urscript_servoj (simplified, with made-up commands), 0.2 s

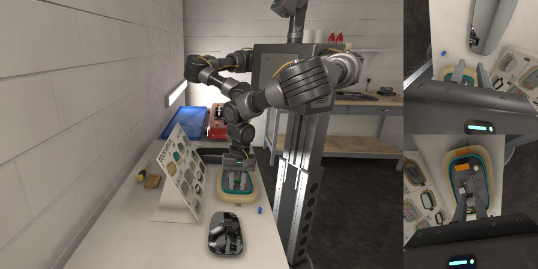R joints 89 -9 -114 119 -69 -12 155, 307 1 157, 0 0 -100, -88 47 0, 19. L joints 92 26 -119 112 -63 -9 53, 450 201 147, 1 0 -100, 86 -51 0, 29. Torso joints 942. Base. Camera 893 808 625, -41 -84 -35, -90 44 0
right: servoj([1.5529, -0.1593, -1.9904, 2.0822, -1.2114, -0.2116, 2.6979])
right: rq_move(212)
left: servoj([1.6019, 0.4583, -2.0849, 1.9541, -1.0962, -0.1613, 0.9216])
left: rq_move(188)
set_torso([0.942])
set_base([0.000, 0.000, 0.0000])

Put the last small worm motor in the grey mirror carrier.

right: servoj([1.3959, -0.2085, -2.0647, 1.9475, -1.2038, -0.3209, 2.6562])
right: rq_move(255)
left: servoj([1.6041, 0.4571, -2.0838, 1.9543, -1.0977, -0.1586, 0.9233])
set_torso([0.941])
